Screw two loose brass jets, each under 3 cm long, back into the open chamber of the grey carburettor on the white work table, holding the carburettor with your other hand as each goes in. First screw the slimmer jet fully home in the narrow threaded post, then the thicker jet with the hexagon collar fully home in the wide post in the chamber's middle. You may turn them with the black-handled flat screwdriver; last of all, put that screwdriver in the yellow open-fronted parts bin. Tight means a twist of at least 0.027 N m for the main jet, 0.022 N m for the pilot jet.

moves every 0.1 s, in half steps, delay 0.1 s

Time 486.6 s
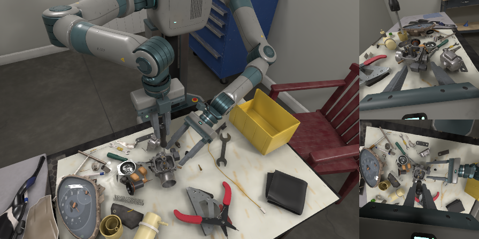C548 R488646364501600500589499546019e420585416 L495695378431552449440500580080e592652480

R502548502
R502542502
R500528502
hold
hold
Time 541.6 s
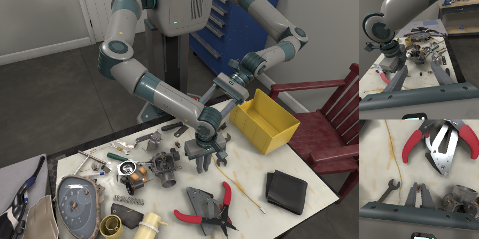C548 R522703368500600500406500466015e452608410 L521663397432552449440499580081e625639493

hold
R500502504
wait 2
R500498502
R500500502
hold
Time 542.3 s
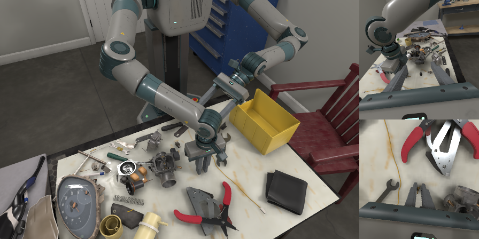C548 R522705368500600500406500465015e453608410 L521663397432552449440499580081e625639493

R500502502
R500502502
R500502504
R500502504
R500502504
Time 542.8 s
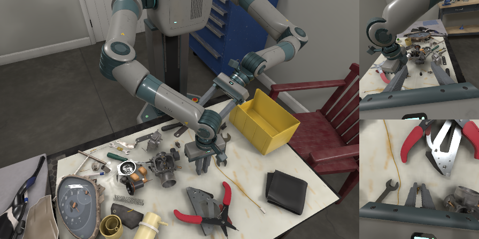C548 R522705368500600500406500465015e453609410 L521663397432552449440499580081e625639493

R500502502
hold
R500498502
hold
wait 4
R500498502500500500485
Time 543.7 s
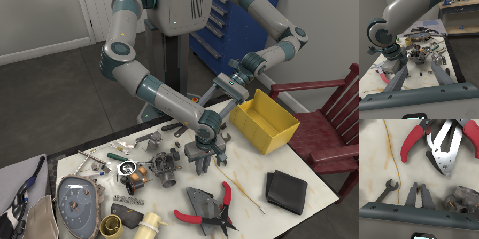C548 R522706368500600500406500465015e453609410 L521663397432552449440499580081e625639493

hold
hold
hold
hold
hold
hold
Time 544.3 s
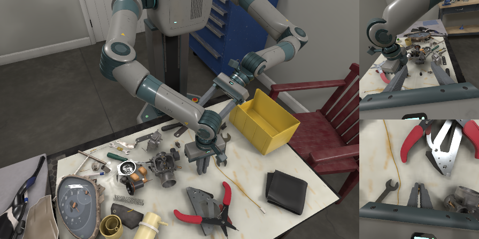C548 R522706368500600500406500465007e453609410 L521663397432552449440499580081e625639493

hold
R500478502498498498500
R502456502496498496500
R502424500492498493500
R502402500490498493500
R500378498489496489500e458434501 Le496502498
R496364496483494487500
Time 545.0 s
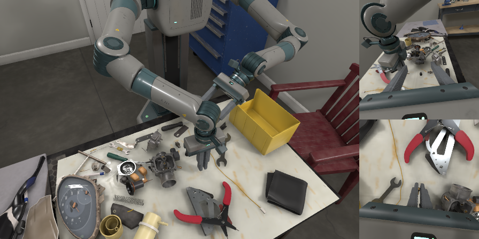C548 R522693368503600495407501464007e446601410 L521663397431552449440499580081e625639493

R476366492473492480500
R455380491464488473500
R433404487456486467500
R425420487452486465500
R423432487450486465500e335510561
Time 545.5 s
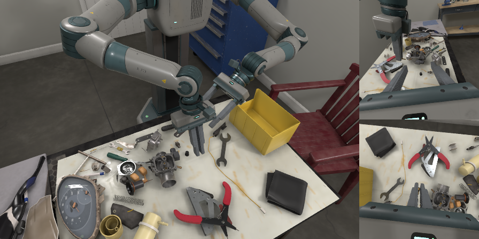C548 R514668365522594473411508455007e417591416 L521663397431552449440499580081e625639493

R427440489450486465500 L500500502
R434458493448488466500 L492510495
R444478498448488468500 L483524489
R456496503448490470500 L469542480
R464508506450492472500 L464554473
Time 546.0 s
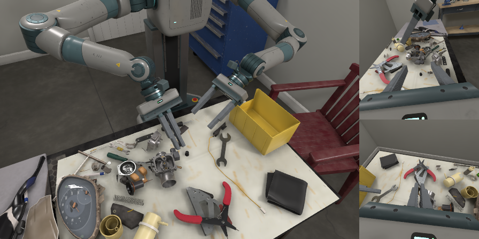C548 R500659362546569445418510444007e387599431 L519666396431552449440499580081e622641492

R471512508454492475500 L458562471
R473512508457494477500 L456562469
R475510508459494479500 L456562469
R475510508461494479500 L454560469498500498500
R475510510461494481500 L456560469
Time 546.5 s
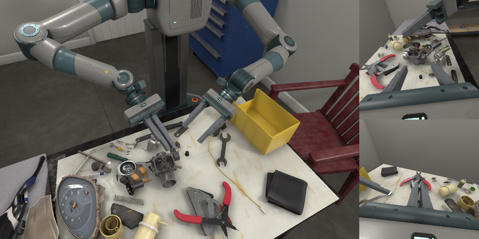C548 R493662363559539430422505438007e376613441 L510679389431552450440499580081e610648487

R477512508465494482500 L456554471
R481516509473496486500 L460546473
R487522507481498491500 L462536473
R496526506488498495500e506524500 L464532473
R500530504 L466528476
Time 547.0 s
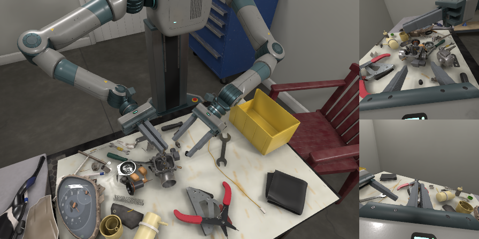C548 R489666365565518426425501434007e373621446 L501690382432553450441500581081e598652483

R500532502 L469524480
R500528504 L477516484
hold
L494500500
L500498502
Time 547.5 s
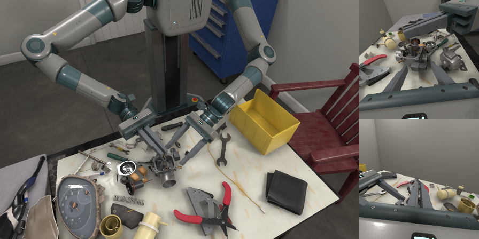C548 R488672365565516426425500434007e374624446 L495695378432553450441500580081e592653481

hold
hold
L500498502500500500493
hold
L502496504500500500493
L502496504
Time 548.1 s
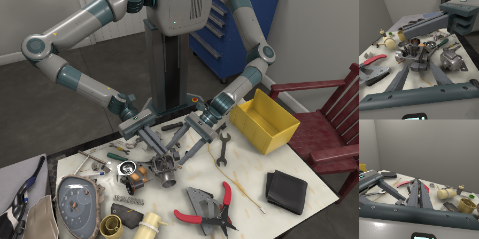C548 R489672365565516426425500434007e374624446 L495695378432553450441500580066e591653481

L502496504500500500493
hold
L500498502500500500493
hold
L500498502500500500493
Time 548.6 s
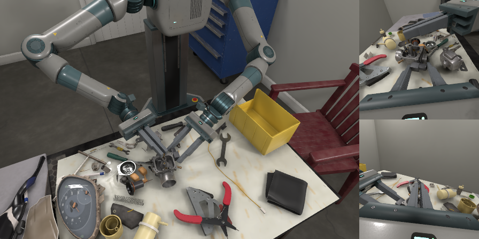C548 R489672365565516426425500434007e374624446 L495695378432553450441500580055e591653481

R502498502
hold
L500498502500500500504
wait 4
R502500504
R504502506
R504504506
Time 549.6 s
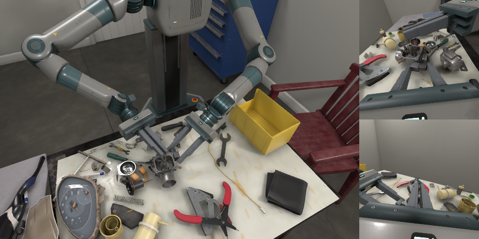C548 R489672365565516426425500434007e374624446 L495695378432553450441500580054e591653481

R504506506
R502504504
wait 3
R500498502
R500502502
R500504502
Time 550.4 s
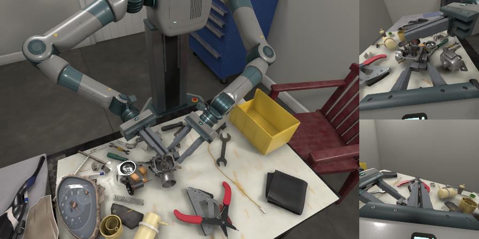C548 R489673365565516426425500434007e375625446 L495695378432553450441500581054e591653481

R502506502
R502504502
R500504502
R500506502
R500506502
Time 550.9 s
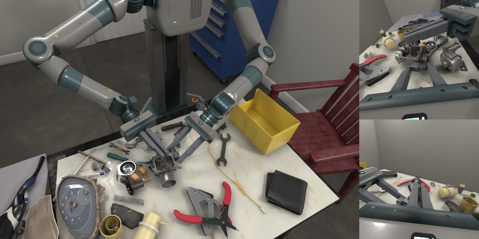C548 R489675365565516426425500434007e375626446 L495695378432553450441500581054e591653481

R502506502
R502504502
R502504502
hold
hold
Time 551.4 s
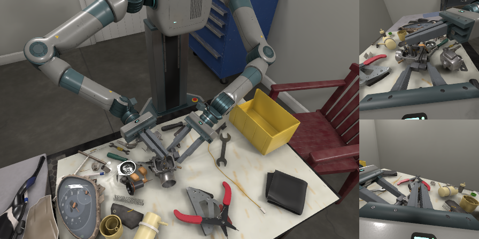C548 R489677365565516426425500434007e376627445 L495695378432553450441500581054e591653481

hold
hold
hold
R502496504
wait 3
R502498502500500500510
R502498502500500500509
hold
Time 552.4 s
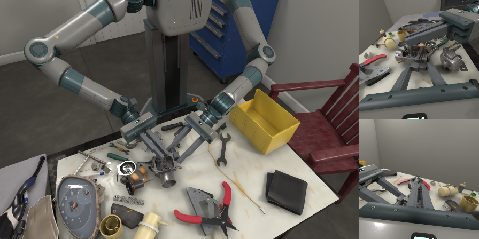C548 R489677366565516426425500434017e376627445 L495695378432553450441500580054e591653481

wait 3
R502494502
R502478502
R502462502500500502500
R500460502499496512500
R502470502496492526500
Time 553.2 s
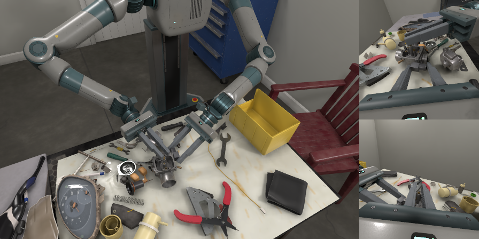C548 R489673365565517426425500434016e375624446 L495695378432553450441500581054e591653481

R502482502495486542500
R504492502494482552500
R504496502494478556500e510434477
R504498502494478558500
R502498500494478560500e520440471
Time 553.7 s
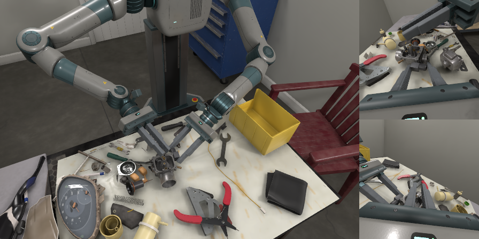C548 R490671365565535432437474427016e375612443 L495695378432553450441500581054e591653481

R500500500494480562500
R500502502494476562500e526448470
R500502504496472562500
R502500504498466560500
R500498504500462556500e540428467
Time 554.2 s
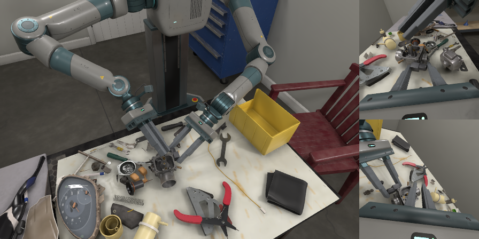C548 R490671365555559441468449420016e380600436 L495695378432553450441500580054e591653481

R502498504502458554500e544440467
R500498504504456554500e546454467
R500496506504456554500
R500494506504456552500e557462464
R500496506505454550500e554472466
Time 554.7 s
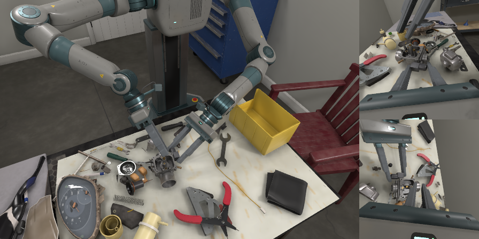C548 R489671365543579457516447417016e389589430 L495695378432553450441500580054e591653481

R500496506507452549500
R498496506509450545500
R498494506513448541500
R498494506515446537500
R500492506518444535500
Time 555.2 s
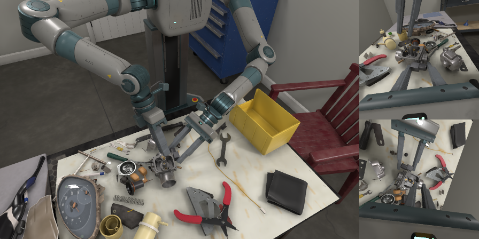C548 R489671366526593475560464428016e402583424 L495695378432553450441500580054e591653481

R499492508518444533500
R500492506518444533500
R498494506516450531500
R498494504514456527500e576490473
R498510504511468521500
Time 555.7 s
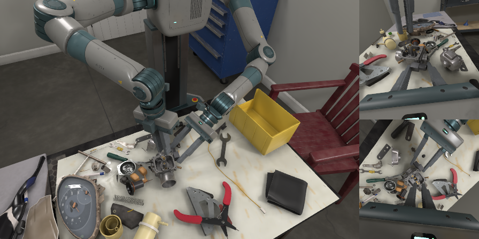C548 R488670366508600495589490456016e416581418 L495695378432553450441500580054e591653481

R498526504507478515500
R498542504
R498544502
R500532502
R500516502
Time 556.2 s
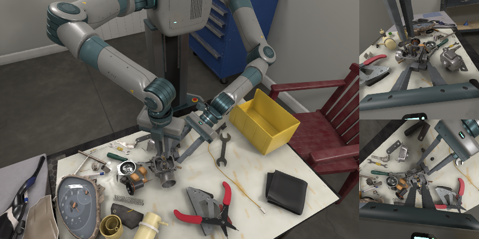C548 R488677366500600500595500467016e422584415 L495695378432553450441500581054e591653481

hold
hold
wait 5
R500498502500500500494
R500506502
R498514502500498502500
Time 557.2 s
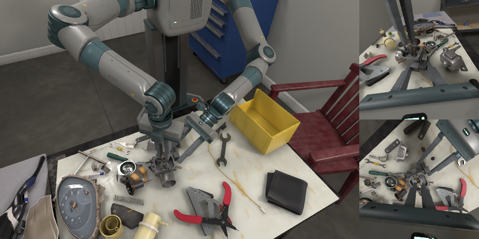C548 R488678366501600500595499467010e421585415 L495695378432553450441500581054e591653481

R498514502
hold
hold
hold
hold
hold
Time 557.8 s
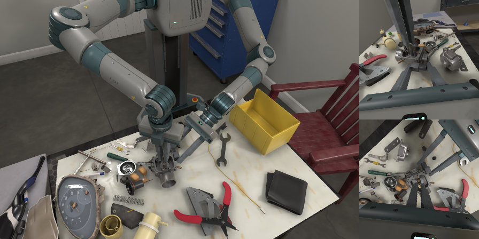C548 R487680366500600500595500468010e422586415 L495695378432553450441500581054e591653481

R502500502
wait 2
R500500502
hold
R500502504
hold
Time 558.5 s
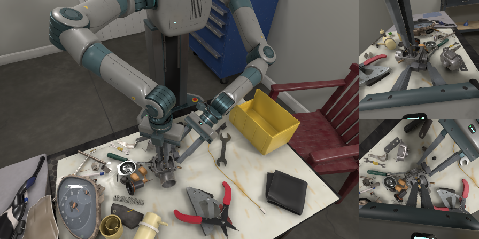C548 R487681366500600500595500468010e422586415 L495695378432553450441500581054e591653481

R502502504
hold
R500498502
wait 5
R502498502500500500490
R502498502500502500500
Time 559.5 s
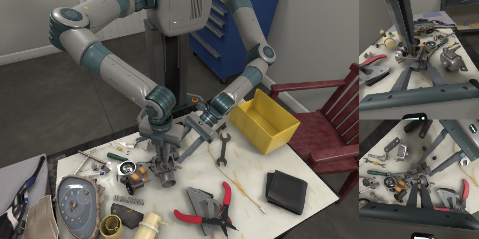C548 R487681366500600500595500468007e422586415 L495695378432553450441500581055e591653481

hold
hold
hold
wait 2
R502498502498524500500
R502498502500550500500
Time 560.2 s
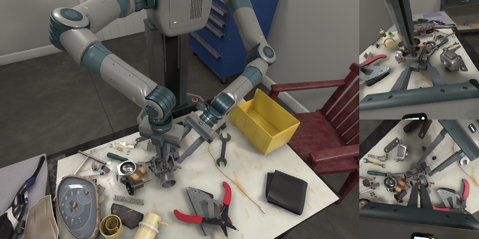C548 R487681366500600500594500465007e422586415 L495695378432553450441500581054e591653481

R502498502500584498500e506498498
R502498502500606498500
R502498502500620500500e510492499
R502498502500626500500
R502498502500628500500
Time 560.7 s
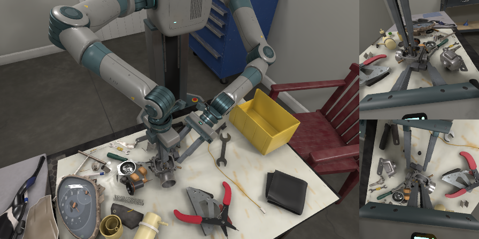C548 R487681366500600500545500410007e423585415 L495695378432553450441500580054e591653481

R502498500500628500500e502510498
R502498500500628500500
R502498500500630498500e508502497
R502498500500630500500
R502498500500628500500e504508498
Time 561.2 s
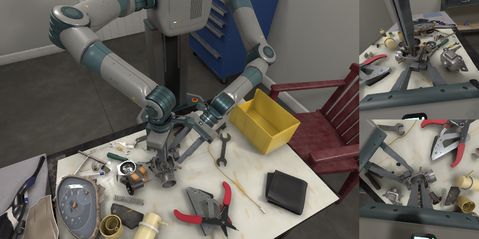C548 R487681367500600500453500412007e423584415 L495695378432553450440500580054e591653481

R502498500500628500500
R502498500498628500500
R500498500498628500500
R500498500500628500500e508496499
R498498502500628498500
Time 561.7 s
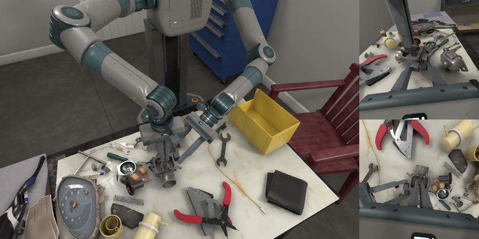C548 R488681366500600500401500487007e423585415 L495695378432553450440500580054e591653481

R500498502500630500500e502510498
R500498502500630500500
R500498502500628500500
R500498502500628498500e508494499
R500498502500628500500
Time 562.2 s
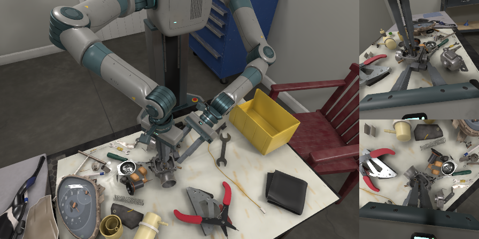C548 R487681366500600500432500573007e422585415 L495695378432553450440500580054e591653481

R500498502500628500500e504506498
R500498502500622500500
R500498502500588498500
hold
hold
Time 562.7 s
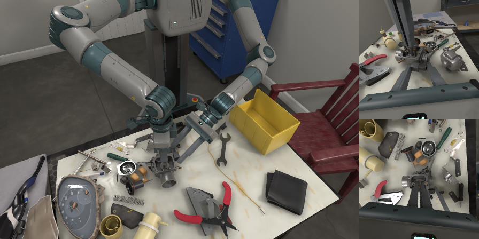C548 R487681366500600500500500600007e422585415 L495695378432553450440500580054e591653481

hold
hold
R500498500500500500510
R500498500500500500507
hold
hold
